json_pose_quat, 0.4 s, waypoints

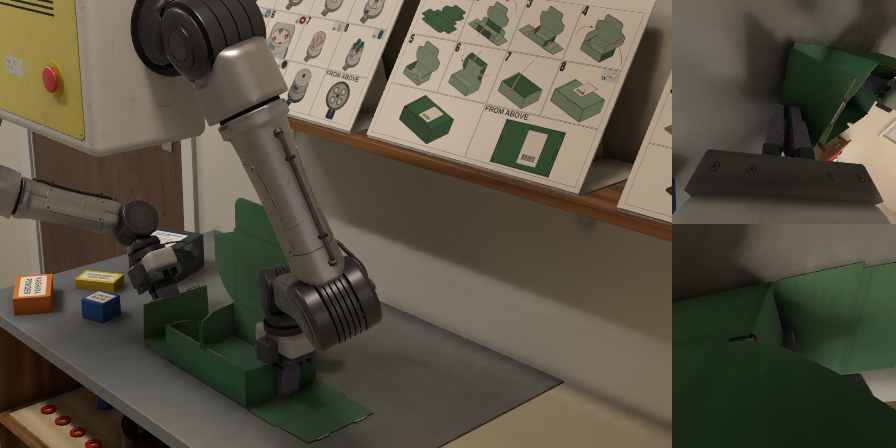R 265 -97 15, 1 0 -100, -1 -100 0, 3. L 259 223 47, 2 -60 -80, -1 -80 60, 6. Base. Camera -735 -1294 855, 64 69 -34, 74 -68 1
{"right": {"position": [0.265, -0.097, 0.015], "rotation": [0.001, 1.000, -0.005, 0.003], "gripper": 0.003}, "left": {"position": [0.259, 0.223, 0.047], "rotation": [0.317, 0.948, -0.001, 0.009], "gripper": 0.006}, "base": [0.000, 0.000, 0.000]}

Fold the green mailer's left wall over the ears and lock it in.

{"right": {"position": [0.263, -0.099, 0.008], "rotation": [0.003, 1.000, -0.004, 0.001], "gripper": 0.000}, "left": {"position": [0.256, 0.178, 0.090], "rotation": [0.169, 0.985, 0.004, 0.047], "gripper": 0.042}}
